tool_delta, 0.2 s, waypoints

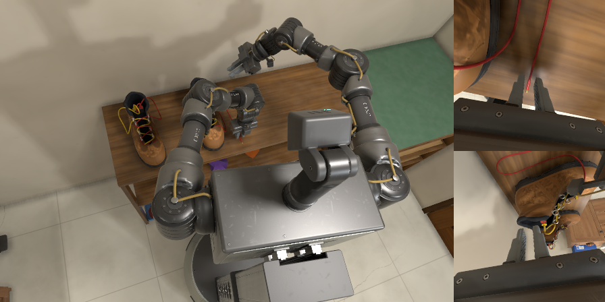R 117 942 799, -64 77 -6, 26 14 -96, 14. L 182 1170 637, 0 100 0, 93 0 36, 18. Base. Camera 1196, 9 90 43, 99 -10 0

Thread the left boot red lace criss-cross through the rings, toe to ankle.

R500500500 L500500511500500499499 B500500500
